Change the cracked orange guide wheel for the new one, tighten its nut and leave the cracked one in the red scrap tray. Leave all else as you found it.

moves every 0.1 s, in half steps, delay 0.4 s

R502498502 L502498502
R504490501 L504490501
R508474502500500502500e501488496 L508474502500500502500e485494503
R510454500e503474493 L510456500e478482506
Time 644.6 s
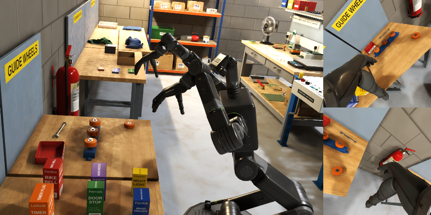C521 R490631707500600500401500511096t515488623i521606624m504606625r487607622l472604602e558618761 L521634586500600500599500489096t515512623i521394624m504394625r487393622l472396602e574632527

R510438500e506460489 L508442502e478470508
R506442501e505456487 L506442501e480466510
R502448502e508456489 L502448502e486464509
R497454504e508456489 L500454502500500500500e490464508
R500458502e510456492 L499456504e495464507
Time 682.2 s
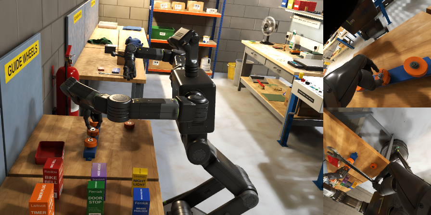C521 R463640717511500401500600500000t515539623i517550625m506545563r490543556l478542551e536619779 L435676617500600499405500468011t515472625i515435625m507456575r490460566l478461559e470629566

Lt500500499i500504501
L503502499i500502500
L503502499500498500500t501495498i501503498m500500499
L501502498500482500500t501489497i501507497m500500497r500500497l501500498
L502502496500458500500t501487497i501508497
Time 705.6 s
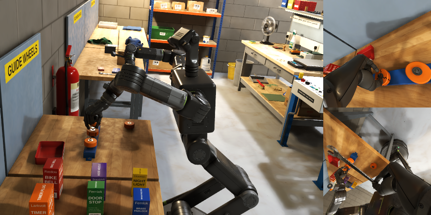C521 R463640717511500401500600500000t516539623i517550625m506545563r490543556l478542551e535620779 L435676617501600500594499535013t515472624i515434626m506457571r490460562l479461557e482595556

L499498497502570501500
L499498497502566501500
L499496497502568501500e497558472
L498498499500570500500e489592469
L501498498500570500500e484608478
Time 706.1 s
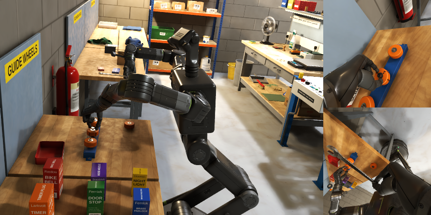C521 R463640717511500401500600500000t516539623i517550625m506545563r490543556l478542551e535620779 L435676616500600499587500451012t515473625i515434626m506457574r490460566l478461559e491598540

L502500496500580500500e479616493
L502498496499592502500e470600518
L502502496500606500500
L502498501500614500500
L502498501502620501500e444520589
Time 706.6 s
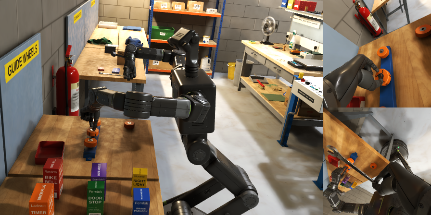C521 R463640717511500401500600500000t516539623i517550625m506545563r490543556l478542551e535620779 L435676617500600500547500412012t515473624i515434626m506457574r490460566l478461559e490614533

L503498499501624503500
L501498498499622502500e449486611
L501498498497622501500
L501496498497622501500e467474614
L503498497497622503500e477464603
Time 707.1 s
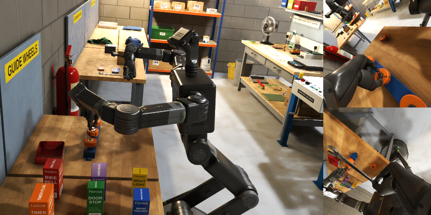C521 R462640717511500401500600500000t516539623i517550625m506545563r490543556l478542551e535620779 L435676616500600500462501408012t515472624i515434626m506457574r490460566l478461559e479630544

L502496496498624504500e488440591
L502496496497622503500e498426580
L500496496497600503500e501440557
L502498496497558501500
hold
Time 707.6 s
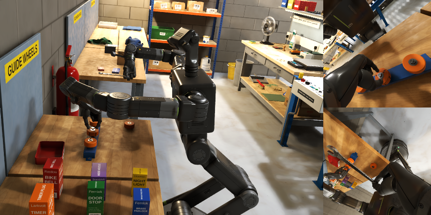C521 R462640717511500401500600500000t516539623i517550625m506545563r490543556l478542551e536620779 L435676617501600502401501485012t515472625i515434626m506457574r490460566l478461559e470626570

L500498496
hold
Lt500497500i500505500
Lt501494500i501507500
L503500499499502502500t500495500i501508500
